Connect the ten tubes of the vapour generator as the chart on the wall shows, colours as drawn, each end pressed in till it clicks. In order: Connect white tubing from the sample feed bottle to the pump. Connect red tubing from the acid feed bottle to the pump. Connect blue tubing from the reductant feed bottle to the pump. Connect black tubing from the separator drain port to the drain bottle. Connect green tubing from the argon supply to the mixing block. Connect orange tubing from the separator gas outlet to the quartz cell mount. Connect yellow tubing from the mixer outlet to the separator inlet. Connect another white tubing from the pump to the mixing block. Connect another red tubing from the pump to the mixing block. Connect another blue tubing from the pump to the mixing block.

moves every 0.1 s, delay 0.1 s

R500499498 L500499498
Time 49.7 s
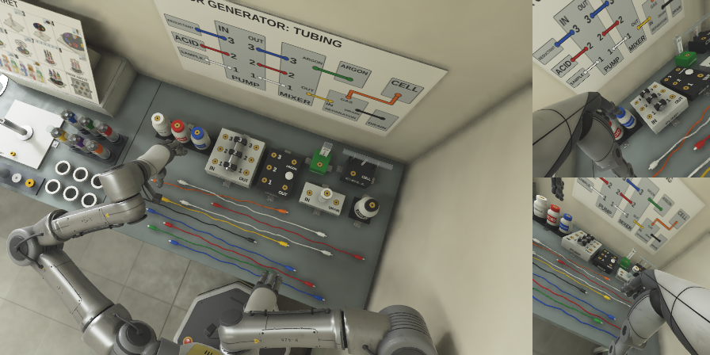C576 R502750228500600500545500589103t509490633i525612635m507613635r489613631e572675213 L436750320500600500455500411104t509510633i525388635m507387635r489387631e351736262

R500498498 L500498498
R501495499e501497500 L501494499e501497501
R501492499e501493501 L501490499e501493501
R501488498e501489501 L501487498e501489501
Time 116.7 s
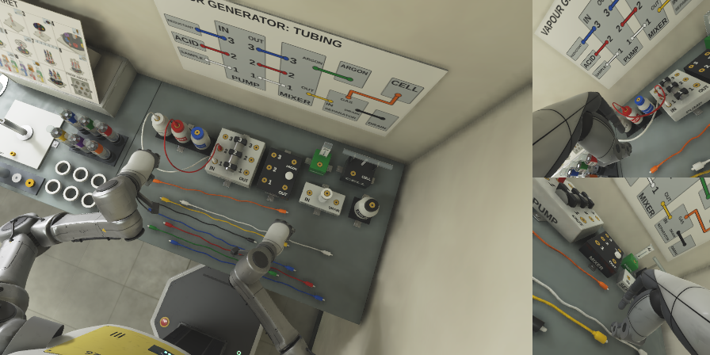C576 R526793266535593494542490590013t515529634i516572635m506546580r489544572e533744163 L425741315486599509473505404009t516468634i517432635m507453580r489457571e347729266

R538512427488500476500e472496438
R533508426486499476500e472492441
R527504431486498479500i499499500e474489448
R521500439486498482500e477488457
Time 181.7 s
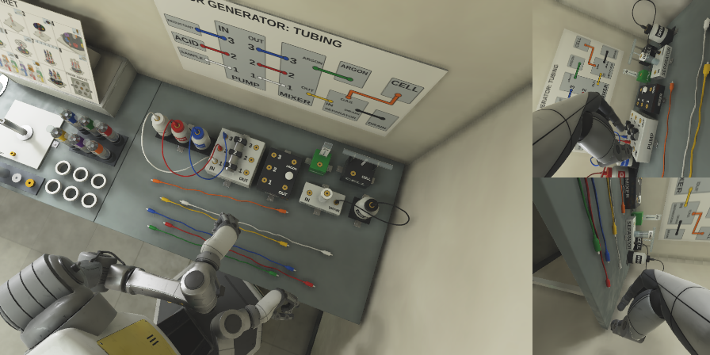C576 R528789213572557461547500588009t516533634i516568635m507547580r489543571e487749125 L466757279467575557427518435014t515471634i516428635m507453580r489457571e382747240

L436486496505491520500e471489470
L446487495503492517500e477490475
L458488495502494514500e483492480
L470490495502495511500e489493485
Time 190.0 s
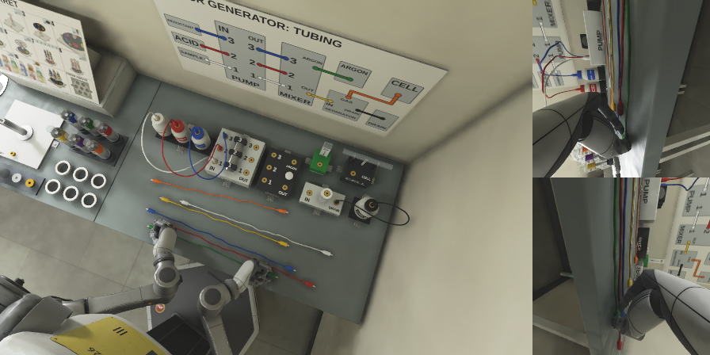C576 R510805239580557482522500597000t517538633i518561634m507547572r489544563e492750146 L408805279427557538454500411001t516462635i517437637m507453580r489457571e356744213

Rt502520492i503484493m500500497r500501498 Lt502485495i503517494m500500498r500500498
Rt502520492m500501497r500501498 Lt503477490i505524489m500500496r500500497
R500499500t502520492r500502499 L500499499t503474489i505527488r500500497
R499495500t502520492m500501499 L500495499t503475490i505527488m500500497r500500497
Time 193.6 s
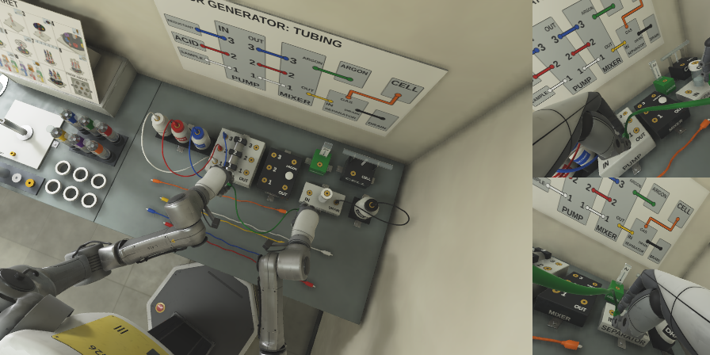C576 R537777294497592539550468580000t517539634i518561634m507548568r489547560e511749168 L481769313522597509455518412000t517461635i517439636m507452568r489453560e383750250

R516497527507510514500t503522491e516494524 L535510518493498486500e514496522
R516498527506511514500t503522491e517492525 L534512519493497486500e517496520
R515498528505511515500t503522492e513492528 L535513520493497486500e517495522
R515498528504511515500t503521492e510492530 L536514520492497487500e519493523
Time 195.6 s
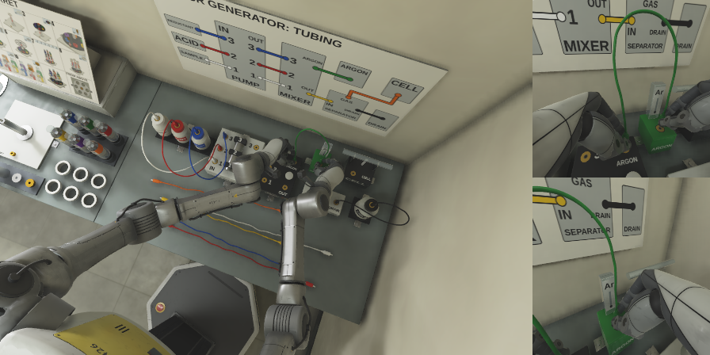C576 R555784333481581556591494540001t517538634i517562635m507548568r489547560e520734210 L531787339556582489474506404000t516462635i517439636m507452568r489453560e419737276

hold
hold
hold
R501500499499500501500 L500502499500500501500
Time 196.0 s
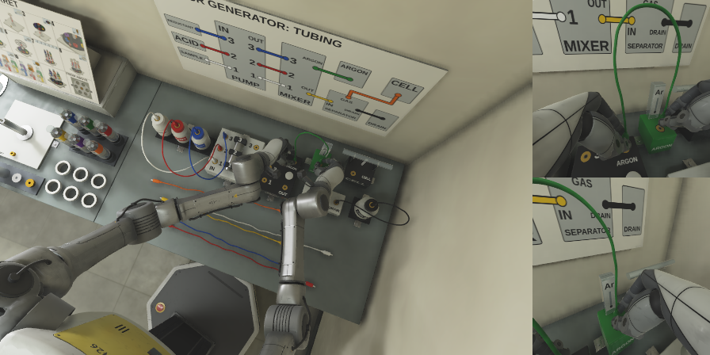C576 R555784333481581556591493540001t517538634i517562635m507548568r489547560e520734210 L531787339556582489474506404000t516462635i517439636m507452568r489453560e419737276

R501501499499500503500 L500504500
R501501499 L500504500
R500502498 L499503499499500500500
R499502498 L499502499
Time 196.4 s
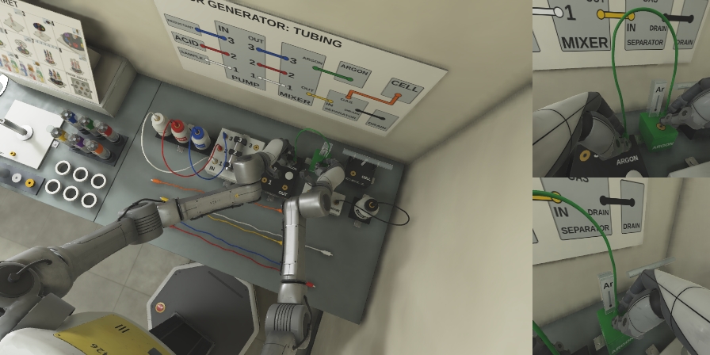C576 R556785333479581555591496540001t517538634i517562635m507548568r489547560e521733210 L531789339556582489474505404000t516462635i517439636m507452568r489453560e420736276

R499502499 L499502499
R499503499 L499503499
R500504499 L499504499
R500503499t501510497i502490496r500500501 L500503499t504484495i503515495
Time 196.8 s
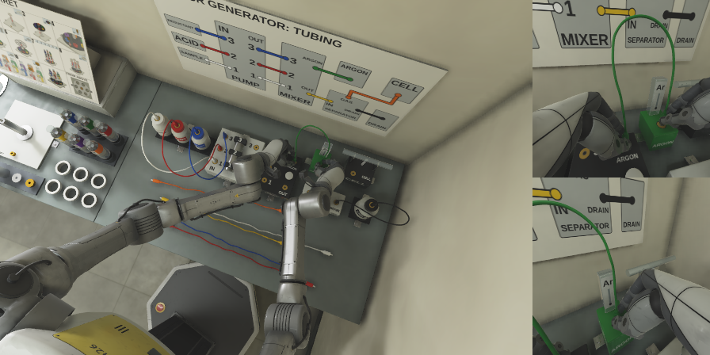C576 R556786333479581555591496540001t517538634i517562635m507548568r489547560e520733211 L531790339556582489473505404000t517462635i517439636m507452568r489453560e420736276

Rt501512496i502487495 L500503499t504482494i503518494
Rt501515495i502485494 Lt504480492i503520492
Rt502517494i503483493 Lt505478491i504523490
Rt502520493i503481492 Lt505476490i505525489
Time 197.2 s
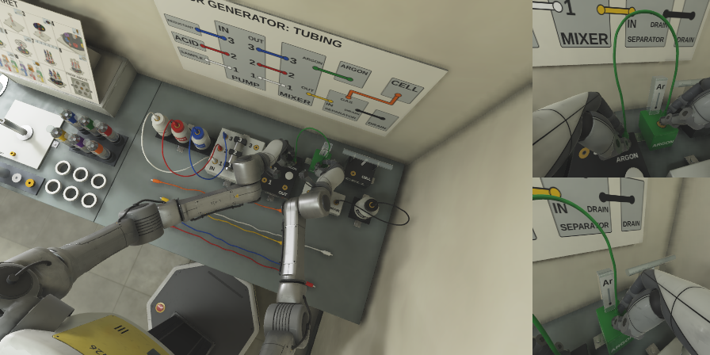C576 R556786333479581555591496540000t517538634i517561634m507548568r489547560e520733211 L531790339556582489474505404000t517461634i517439636m507452568r489453560e421736276

Rt502522492i504479491 Lt505475490i505526489
Rt502522492
Rt502522492
Rt502522492
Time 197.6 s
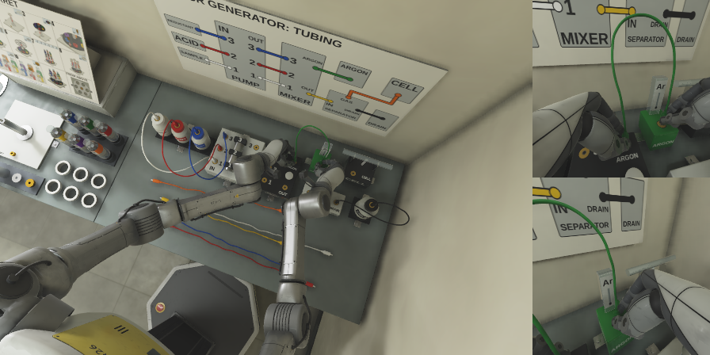C576 R556786333479581555591496540000t517539634i518561634m507548568r489547560e520733211 L531790339556582489474505404000t517461634i517439636m507452568r489453560e421736276

Rt502522492
Rt502522492
R500502499t503529487i505472486 Lt506467485i507534483
R500503499t504531485i506471484 Lt506466483i507535481
R500504499t504533485i506469484 L500503499t506465483i507536481
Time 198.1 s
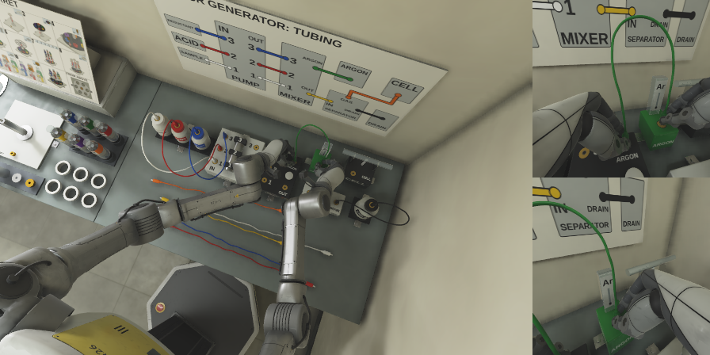C576 R556786333479581555591496540000t517539634i518561634m507548568r489547560e520733211 L531790339556582489474505404000t517460634i517439636m507452568r489453560e421736276

R500506499t504532485 L500504499t506465483
R500507499t503532485 L499506499t506466484
R500508499t503532485i506469483 L500507499
R500509499t503532485 L500508499500500501500
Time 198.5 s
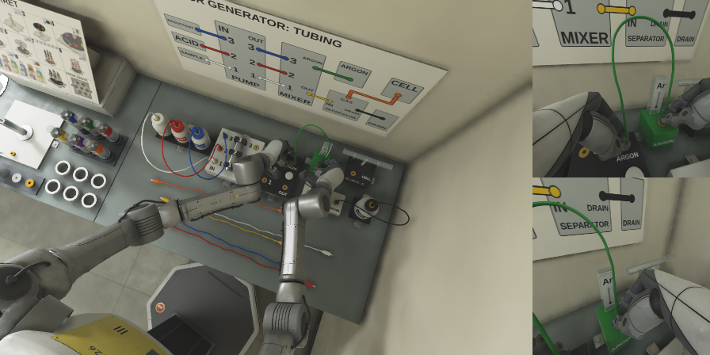C576 R556787333479581555591496540000t517540634i518561634m507548568r489547560e520733212 L531791339556582489473505404000t517460634i518439636m507452568r489453560e421736276

R500509499t503531485 L500507500
R500509499t504531485
R500508499t504531485 L500507500
Rt503531486
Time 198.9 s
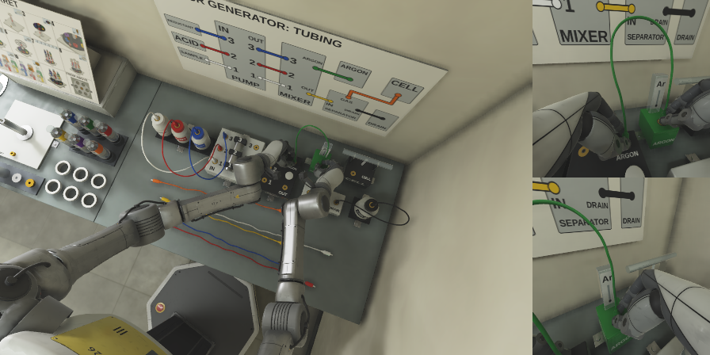C576 R556788333479581555591496540000t517540633i518561634m507548568r489547560e519733212 L531792339556582489473505404000t517460634i518439636m507452568r489453560e422736276

Rt503531486
Rt503531486
Rt503531486
Rt504531486
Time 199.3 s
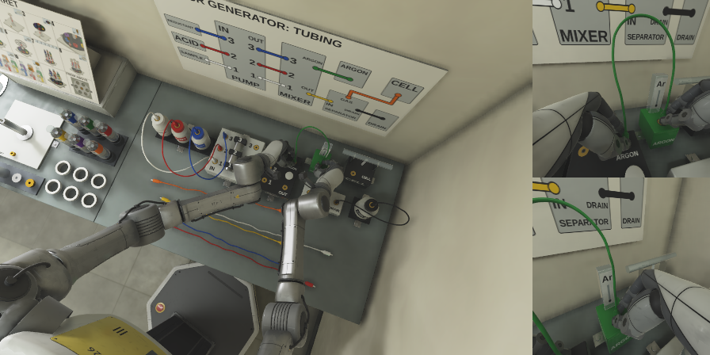C576 R556788333479581555591496540000t517540633i518561634m507548568r489547560e519733212 L531792339556582489473505404000t517460634i518439636m507452568r489453560e422736276

Rt504531486
Rt504531486
Rt504531486
Rt504531486
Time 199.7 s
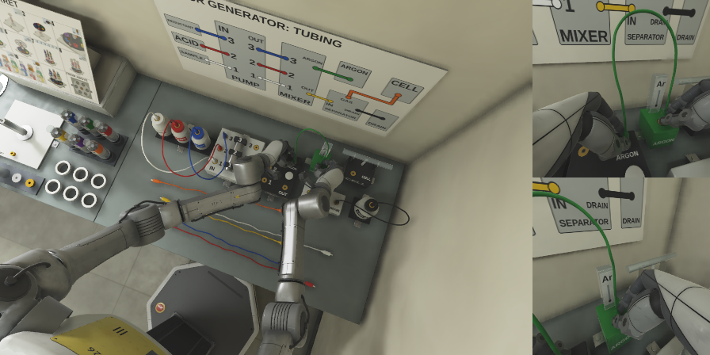C576 R556788333479581555591496540000t517540633i518561634m507548568r489547560e519733212 L531792339556582489473505404000t517460634i518439636m507452568r489453560e422736276

Rt504531486
R500503500t504531486 L499504500
R500501500t504531486 L499501500
R500501500499500500500t504531486 L499501499
Rt503525490i504476488 L499501499t505473489i505528487
R499501499t501509497i501492497 Lt501491497i501510497
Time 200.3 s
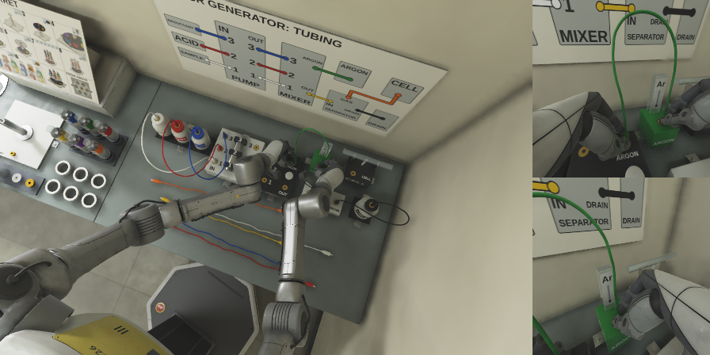C576 R556788333479581555591496540000t517539634i518560634m507548568r489547560e519733212 L531792339555583489473505404000t517460634i518439636m507452568r489453560e421736276

Rt500500499i500501500 Lt500501500i501500500
Rt500499500 Li501499500
hold
Rt500499500i500501500 Lt500500499i499499500
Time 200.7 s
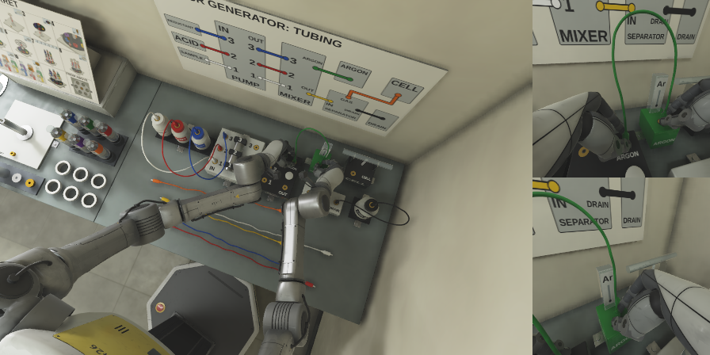C576 R556788333479581555591496540002t516537634i518563635m507548568r489547560e519733212 L531792339555583489473505404002t516463634i518437637m507452568r489453560e421736276

Rt500498500i500502500 Lt500502500i499497500
Rt499493500i499508500m500499503r500499503 Lt499506500i498493499m500501503r500501503
Rt499493500i499509500m500497505r500499506 Lt499510500i499491499m500503505r500503506
Rt499495500i499506500m500499507r500499506 Lt499507500i499493499m500501507r500503507
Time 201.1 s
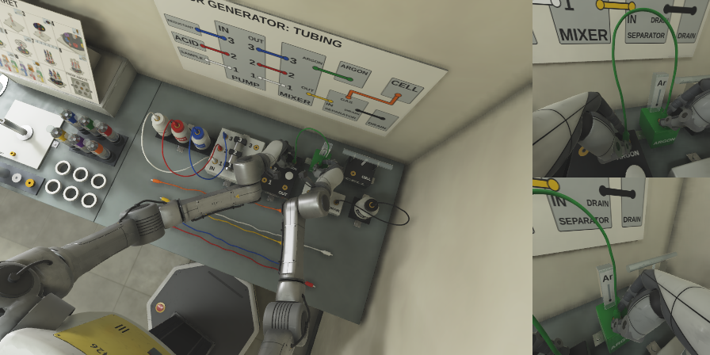C576 R556788333479581554591496540011t515531634i517569635m507547570r489546563e519733212 L531792339555583489474505404010t515468634i517431636m507453571r489454563e421736276

Ri499502501m500500504r500499506 Lt500502500m500500504r500502507
Rm500500504r500498505 Lm500500503r500501505
Rm500500502 Li500501500m500500502
Rm500500502r500499502 Lm500500502r500500502
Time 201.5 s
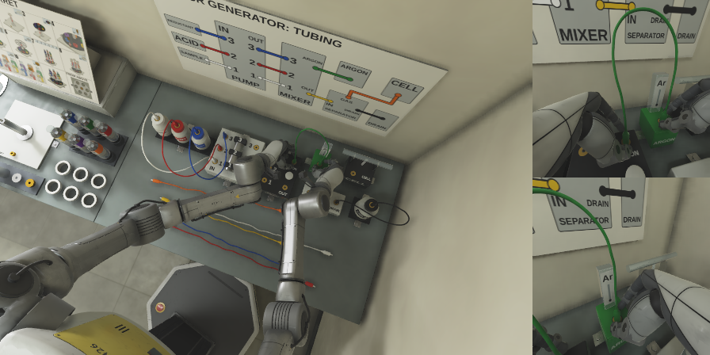C576 R556788333479581555591496540013t515529634i516572636m507546576r489543571e519733212 L531792339555583489473505404013t515470634i516428635m507454576r489457571e421736275

Rm500500502 Lm500500502
Rm500500502 Lm500500502
Rm499500502 Lm500500502
Rm499500502 Lm500500502
Rm500501502 Lm500499502
Rm500501502
R499498499 L499498499
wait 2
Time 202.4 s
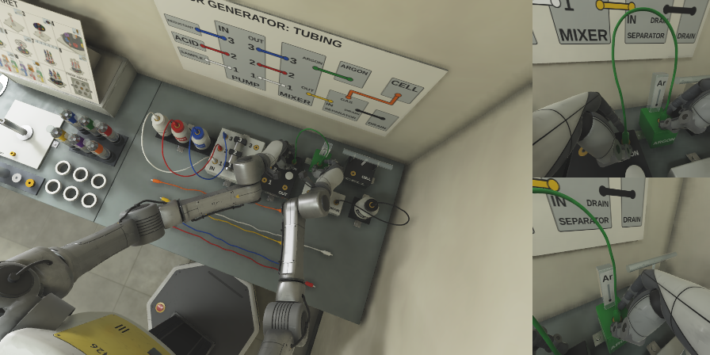C576 R556788333479581555591496540014t515529634i516572636m507547580r489543571e519733212 L531792339555583489473505404013t515470634i517428635m507453580r489457571e421736276

hold
R501492494 L492488501
R503485489 L484477502
R502481486499499499500 L473471498501500504500e468501517
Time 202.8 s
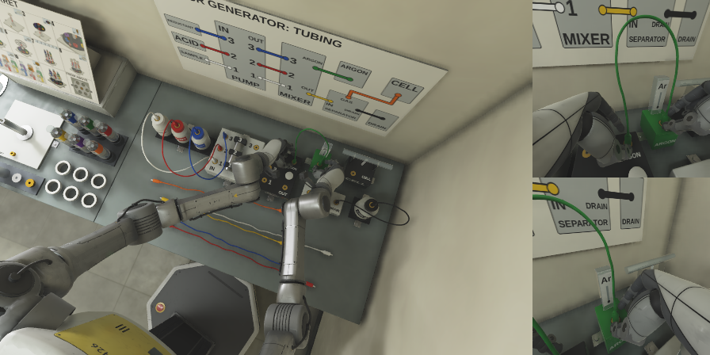C576 R557785331479581554592496540014t515529634i516572636m507547580r489543571e521734208 L528787339555583489474505404013t515470634i517428635m507453580r489457571e416737277

R500480485498498497500e513502485 L465469493502500509500e464499519
R495486486495496494500e516499488 L459470490503500513500e466498516
R490493488493495491500e517496492 L458471488503500515500e472497513
R488498489491494490500e513496495 L458472488503500516500e476496512
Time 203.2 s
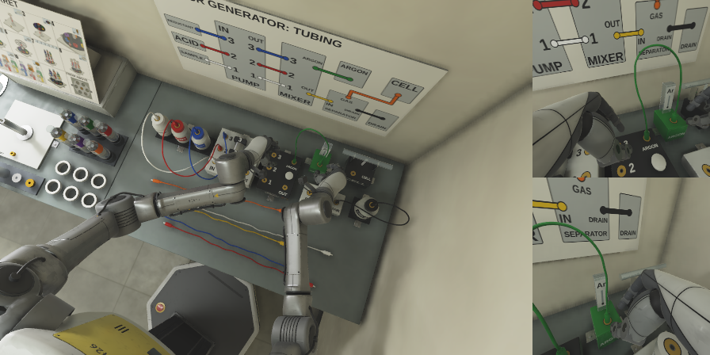C576 R555780325484586548589491545014t515529634i516572636m507547580r489543571e527735202 L510775336541591493474504404013t515470634i517428635m507453580r489457571e400738282

R487498490491493489500 L457472487504500517500e480494512
R487499490491493489500 L456472487504500517500e482494512
R486500489491493489500 L457472487503499517500e485493512
R486501489491493489500 L457472487503499517500
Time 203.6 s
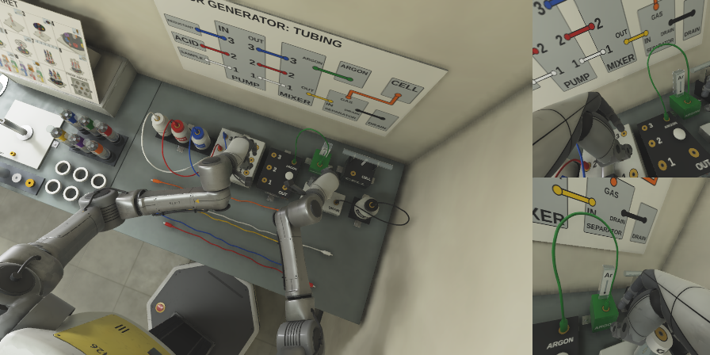C576 R550780320495594535582484555014t515529634i516572636m507547580r489543571e529735200 L491763331518598499474504404013t515470634i517428635m507453580r489457571e391736286

R487502489491493489500 L457473487503500518500
R487504489490494489500 L456476486503500519500
R487504489490494489500 L454479486504499519500
R486504490491493489500 L453482486504499519500
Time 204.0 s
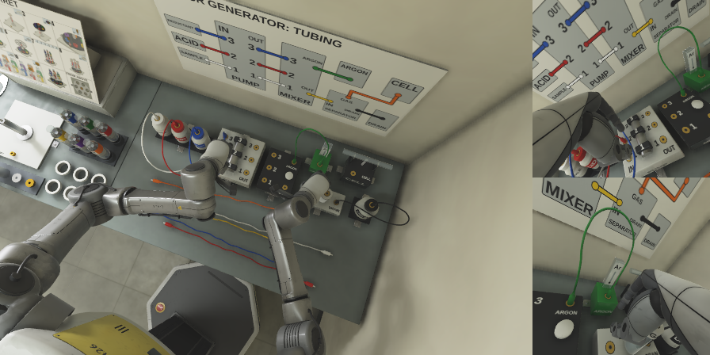C576 R545782315509597521573479565014t515529634i516572636m507547580r489543571e529735199 L471753325493600505474503404013t515470634i517428635m507453580r489457571e385733289

R486505490491493490500 L455484486504500518500e491499501
R488504491492494491500 L462487488504500516500e511527458
R491503492494496492500 L466492490503499514500e528543426
R493503492495496493500 L467496488502498514500e526533431
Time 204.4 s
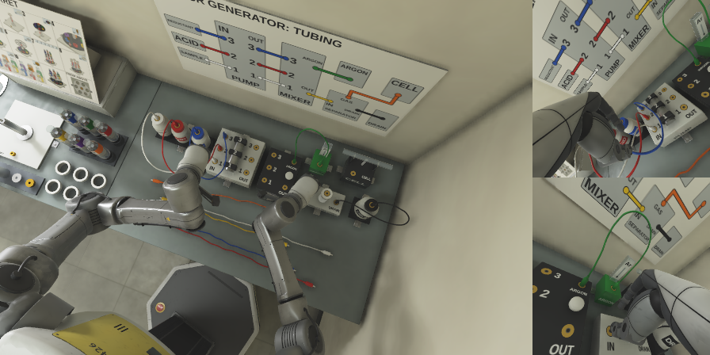C576 R540784312522597511563477574014t515529634i516572636m507547580r489543571e528736199 L453748321472596510473502404013t515470634i517428635m507453580r489457571e387743274

R491504490493495492500 L462499487503498516500e511519450
R488504490491494490500 L455502486504499519500e494512463
R485505490491494489500 L450505486505499520500e483509467
R485505490491494489500 L449506486505499520500e479507464
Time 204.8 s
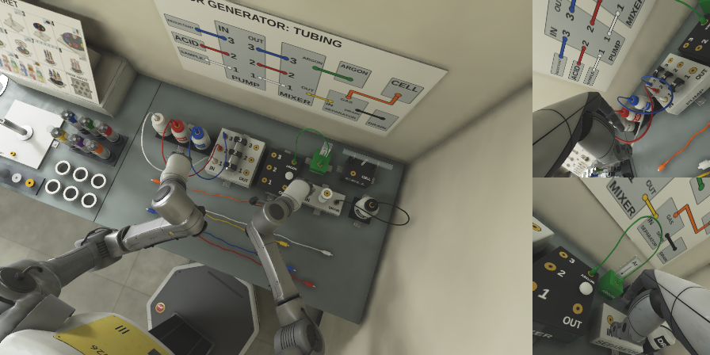C576 R536786307535594503554478581014t515529634i516572636m507547580r489543571e527736200 L433748315449585514475501403013t515470634i517428635m507453580r489457571e385749255

R486506489491493489500 L450511485505499519500e475505462
R486506488490493489500 L453517485505499519500e470502461
R486506488490493489500 L461529488504499516500e474500457
R486506488491493489500 L471541491502499512500e478498462
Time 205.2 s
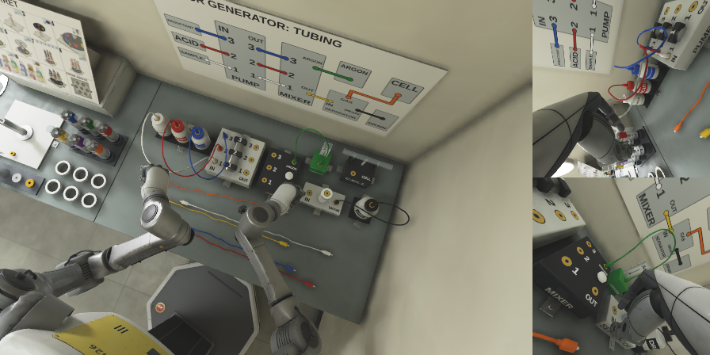C576 R531789302551586494541482589014t515529634i516572636m507547580r489543571e525736200 L413755310429569518476500403013t515470634i517428635m507453580r489457571e373750237

R486507488491494489500 L480549493502499508500e479496475
R487507489491494489500 L486552495502500505500
R487507489490494489500 L488553496501500504500
R487507488490494489500e495500505 L489552497501500504500
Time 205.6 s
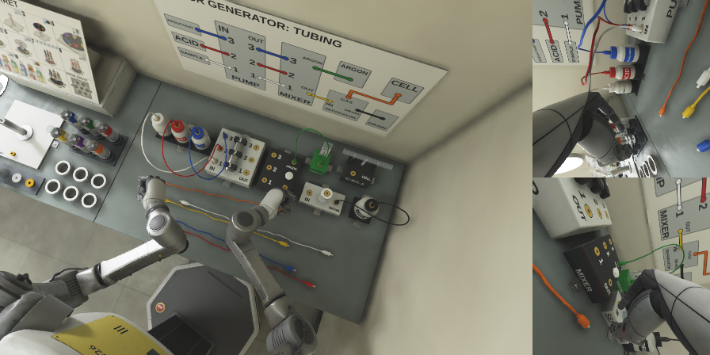C576 R526792297566575489529488595014t515529634i516572636m507547580r489543571e522737201 L405777308423560519477500403013t515470634i517428635m507453580r489457571e365748228

R486507488491493489500 L494546504501500503500
R487508488491493489500 L499539513
R489508489492494490500 L505527522500500500500
R491506491493496492500 L509514527500501500500
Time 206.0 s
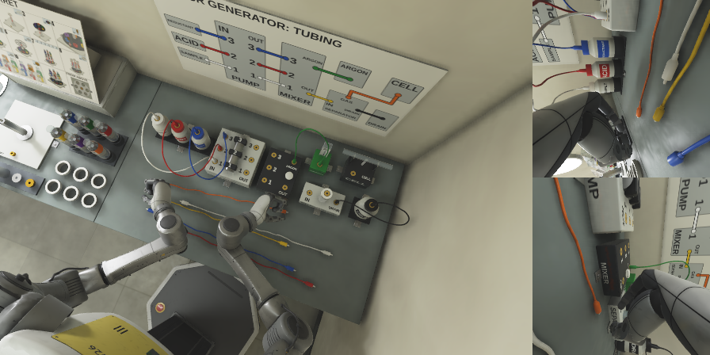C576 R521794292578561487518497598014t515529634i516572636m507547580r489543571e520738202 L404794313420557519477500403013t515470634i517428635m507453580r489457571e368749232

R494504494496498496500 L508505519e508501519
L503500507
R499499498500500500500
R500498498
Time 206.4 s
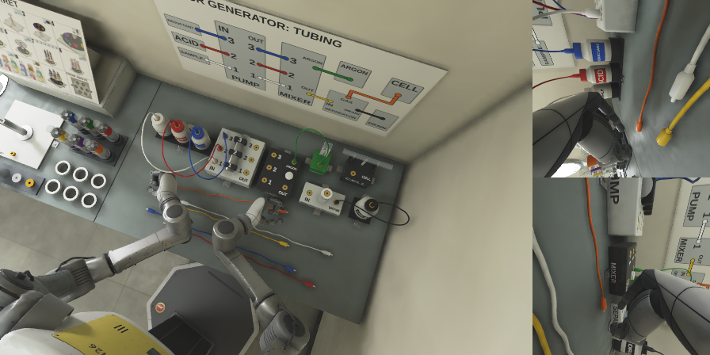C576 R519796291581557487516500599014t515529634i516572636m507547580r489543571e518738202 L406796319420557519476500403013t515470634i517428635m507453580r489457571e370749237

L500499498
hold
hold
R501500500 L501500499
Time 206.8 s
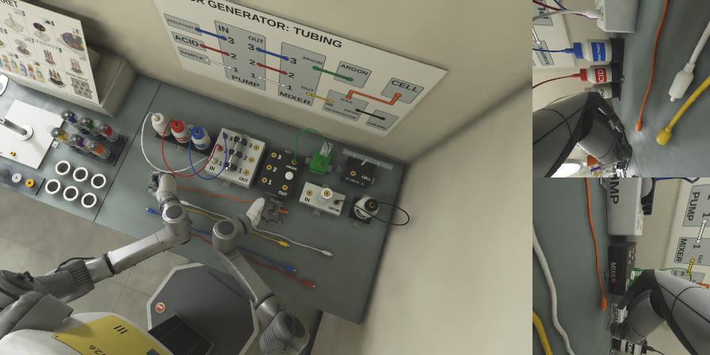C576 R519795291581557487516500599014t515529634i516572636m507547580r489543571e519738202 L406796318421557520476500403013t515470634i517428635m507453580r489457571e370749237

hold
hold
hold
R499509498500499500500 L500509498
R499518498 L500518498500501500500
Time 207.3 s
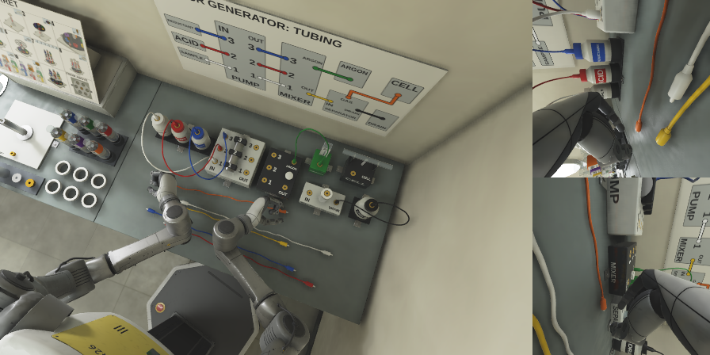C576 R519796291581558487516500599014t515529634i516572636m507547580r489543571e518738202 L407796318421558520476500403013t515470634i517428635m507453580r489457571e370749237

R499517498 L500516499
R500510498 L500509499
R499504496 L500504496
R499501495 L499501494
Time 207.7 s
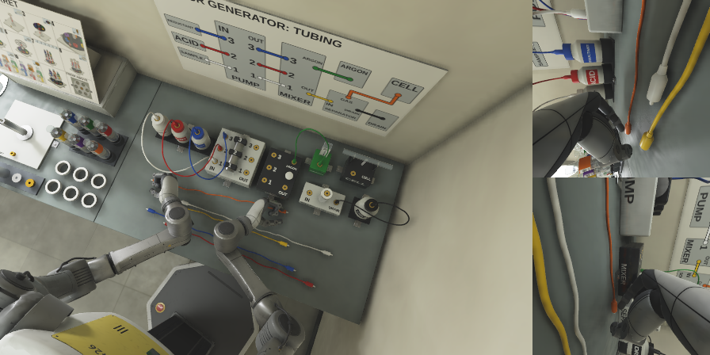C576 R519802291581557487516500599014t515529634i516572636m507547580r489543571e516739202 L407802318421557520475500403013t515470634i516428635m507453580r489457571e371750237

L499500496
R500499499 L500499499
R500496500 L500496501
R500493502 L501493502
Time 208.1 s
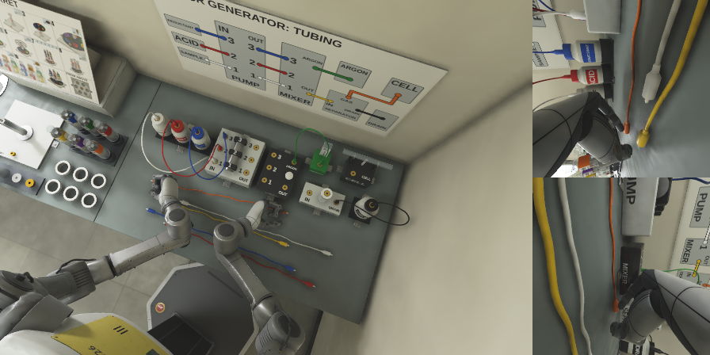C576 R519802290581557487516500599014t515529634i516572636m507547580r489543571e516739202 L406802317421557520475500403014t515470634i516428636m507453580r489457571e370750236

R500496508 L504496507
R501502513 L506501512
R501506511 L505506510
R501508505 L502508504
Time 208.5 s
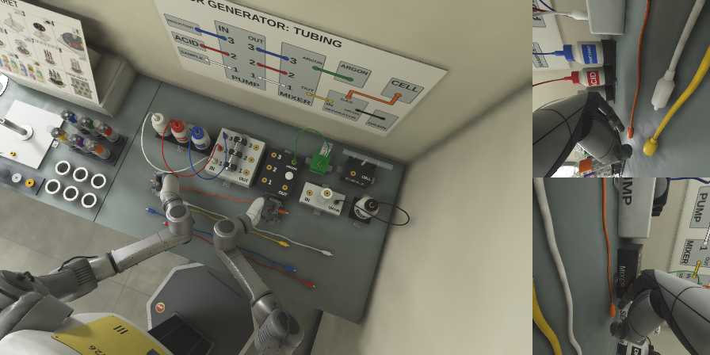C576 R519802294581557487516500599014t515529634i516572636m507547580r489543571e514738206 L408802321421557520475500403013t515470634i516428636m507453580r489457571e373750239

R500507501 L500507500
R500505499 L500505498
R500503498
L501500499
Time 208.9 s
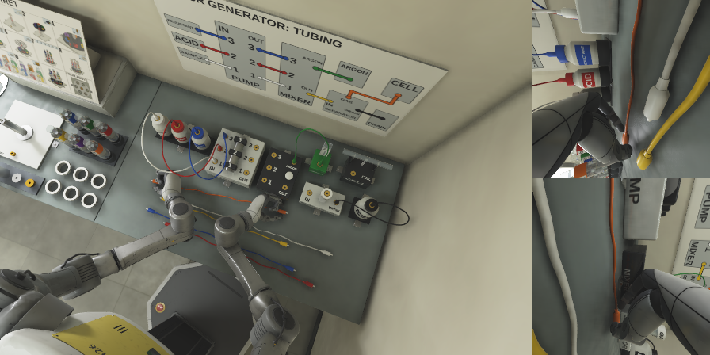C576 R519805295581557487516500599014t515529634i516572636m507547580r489543571e512738206 L408805322421557520475500403013t515470634i516428636m507453580r489457571e374750240

hold
hold
Ri500497500 L500500499t500498500i500502500
Rt501504501i501494500 Lt501495500i501505500
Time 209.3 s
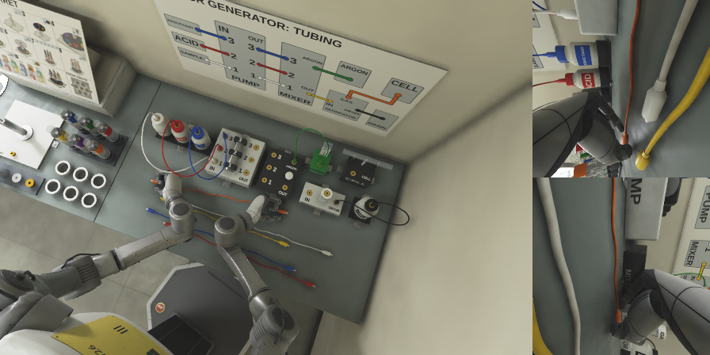C576 R519805295581557487516500599014t515529634i516572636m507547580r489543571e512738206 L408805322421557520475500403013t515470634i516429635m507453580r489457571e374750240

hold
Rt501504500i501492499 Lt501495500i501506500
Rt501506500i501492500 Lt501496500i501507500
Rt501506500i501493500 Lt501496500i501507500
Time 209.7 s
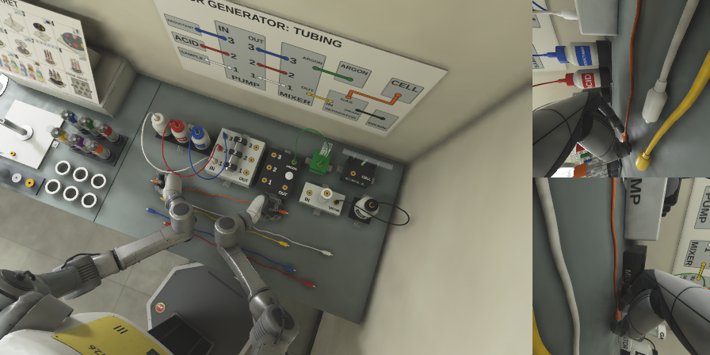C576 R519805295581557488515500599008t516533635i516567636m507547580r489543571e512738206 L409805322421557520475500403007t516465634i516431636m507453580r489457571e374750240

Ri501492500 Lt501495500i501508499
Rt501506500i501490499 Lt501495500i501509499
Rt501507500i501491499 Lt501495500i501509499
Rt501506498i502491497 Lt500495498i501507498
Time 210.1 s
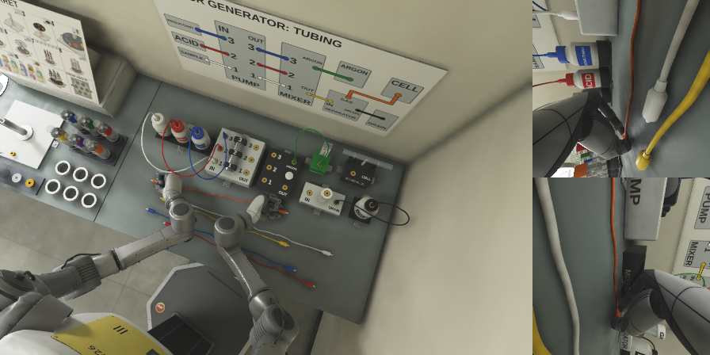C576 R519805295581557488515500599001t516537635i517562637m507547580r489543571e512738207 L409805322421557520475500403001t516463635i517437637m507453580r489457571e374750240

Rt502515495i503483494m500500497r500500498 Lt502485495i503515494m500500498r500500497
Rt503524490i505475489r500500497 Lt502477490i504523489m500500496
R501500498t503527489i505472488m500500496r500500497 L499500499t503476490i505525488r500500497
R500497498t503526489i506471487m500500497r500500497e504498502 L501498498t503476490i503526488m500500497r500500497
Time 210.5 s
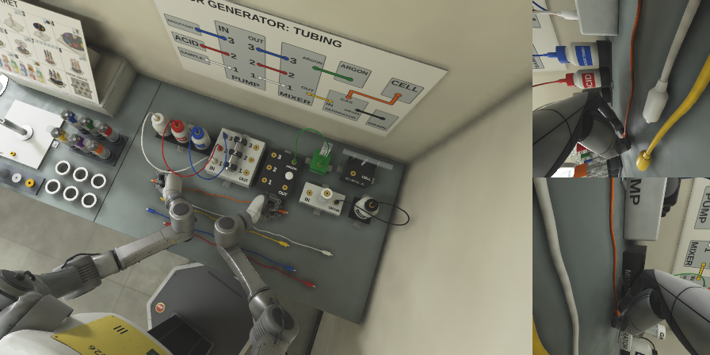C576 R519805295581557488515500599000t517539635i517561637m507547578r489543569e512738207 L408804322420557521475501403000t517460634i522439636m507453577r489457569e374750240

R499491500t502522492i504475490m500500497r500500497e507498502 L501497497t503477491m500500497r500500497
R499483500t502520493i504477491m500500497r500500497 L501484499t502480493i503522491m500500497r500500497
R498479499t501513496i502485495m500500497r500501497 L501478498t501486496i503515495m500500497r500500497
R498485498t501513496m500500497r500501497 L501484497t500489497i502513496m500500497r500499497
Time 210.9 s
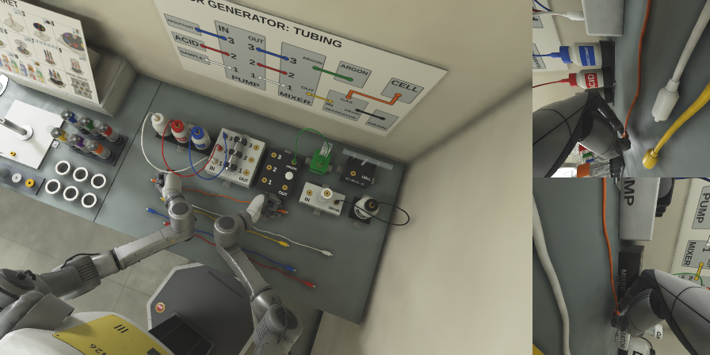C576 R519800295581558487515500599000t517538635i520560637m507547574r489544565e516738206 L409800322421558520475500403000t517461634i517439636m507453573r489456565e373750239

Rt502513496m500500497r500501497 Lt499488496m500500497r500499497
Rt502514496m500500497r500501497 Lt499488496m500500497
R500499500 Lt499487496m500499497r500499498
Rt502514496m500501497r500501499 Lt498487496
